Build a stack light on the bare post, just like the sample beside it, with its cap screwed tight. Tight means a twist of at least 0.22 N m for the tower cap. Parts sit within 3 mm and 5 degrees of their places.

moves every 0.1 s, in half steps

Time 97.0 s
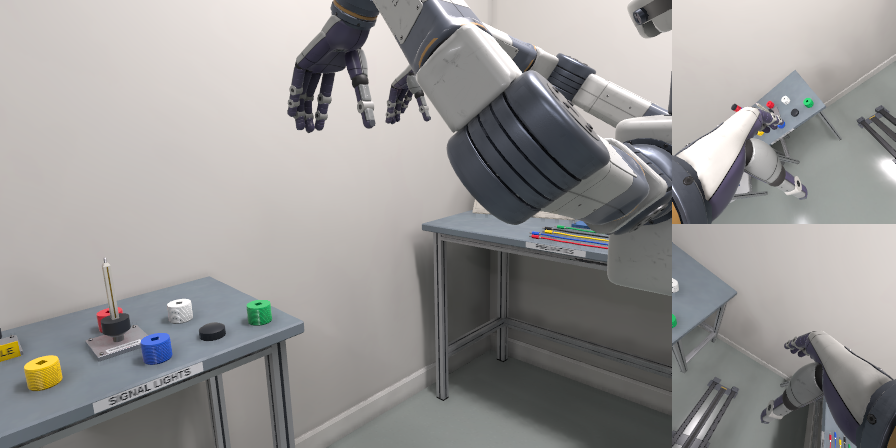C512 R543502541500600500436500577096t515488623i521606624m504606625r487607622l472604602e635487537 L503502422500600500564500423096t515512623i521394624m504394625r487393622l472396602e541510348

hold
R513500494
R536500486
R563498475
R584498466
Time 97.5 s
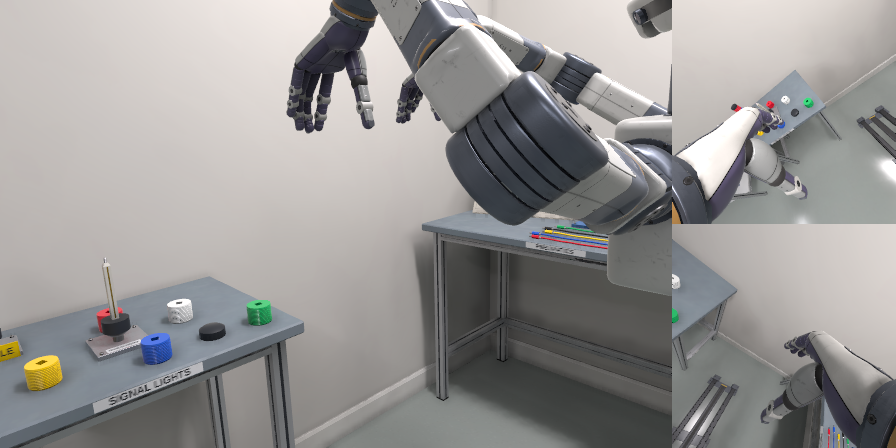C512 R552502538500600500436500577096t515488623i521606624m504606625r487607622l472604602e640486541 L503502422500600500564500423096t515512623i521394624m504394625r487393622l472396602e541510348

R595500460
R600500457
R600500457e578476520
R600498457e584468511
R595498460e583462502
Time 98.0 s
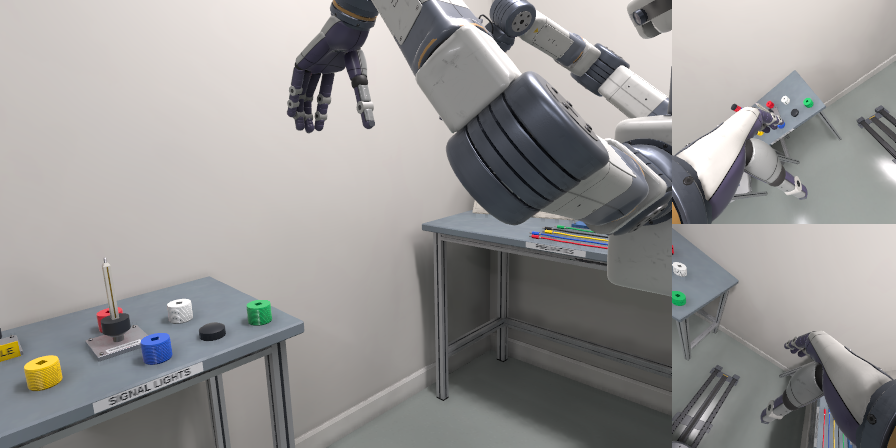C512 R577502527499600500436499577096t515488623i521606624m504606625r487607622l472604602e659482547 L503502422500600500564500423096t515512623i521394624m504394625r487393622l472396602e541510348

R583498463e568472501
R562500473e549484500
R544502481
R526500489
hold
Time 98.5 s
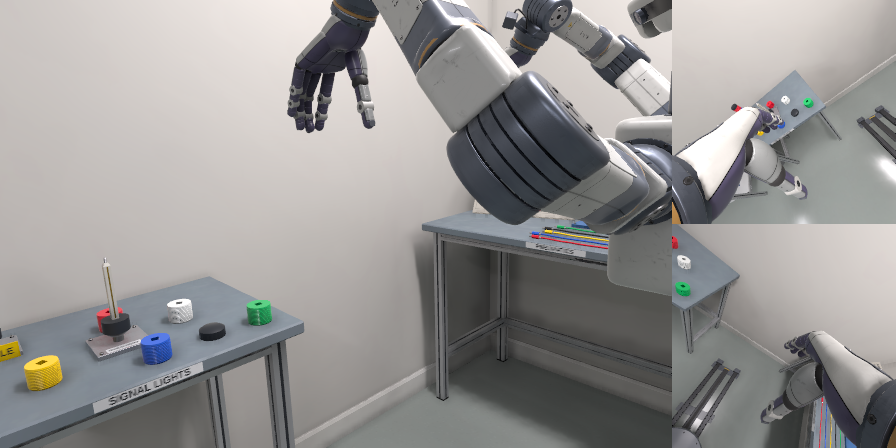C512 R589502521500600500436500577096t515488623i521606624m504606625r487607622l472604602e671478548 L503502422500600500564500423096t515512623i521394624m504394625r487393622l472396602e541510348

hold
hold
hold
B505500500
B512500500
B521500500
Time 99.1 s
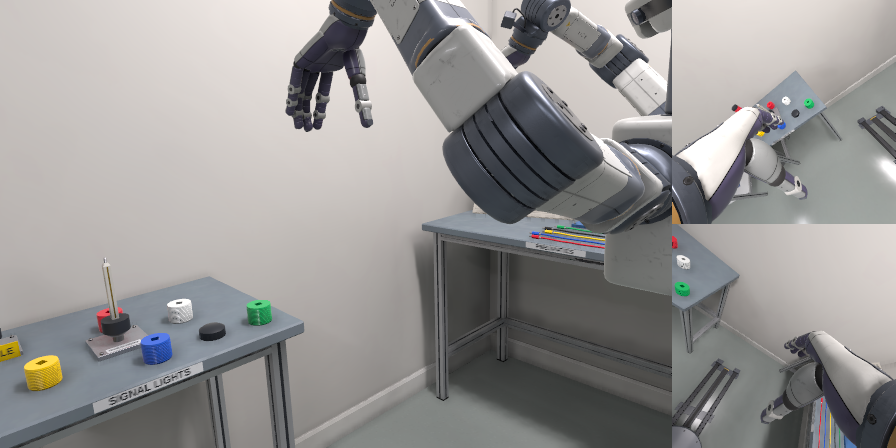C512 R588502523500600500436500577096t515488623i521606624m504606625r487607622l472604602e670478549 L502502424500600500564500423096t515512623i521394624m504394625r487393622l472396602e539510350

B529500500
B537500500
B544501500
B550501500
B556500500
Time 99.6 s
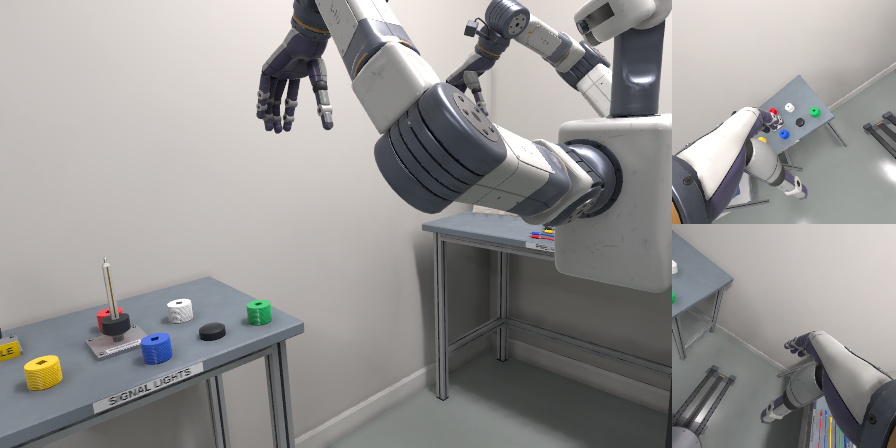C512 R573502540500600500436500577096t515488623i521606624m504606625r487607622l472604602e657478565 L487502441500600500564500423096t515512623i521394624m504394625r487393622l472396602e526510365

B561500500
B565500500
B569500500
B571501500
B573501500
